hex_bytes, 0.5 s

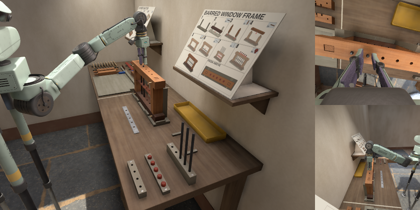R -85 320 1168, 5 100 4, 55 0 -84, 22. Base. Camera 622, 0 48 88, 100 0 0

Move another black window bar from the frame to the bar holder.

7FF8038B97FD776803D07800800800
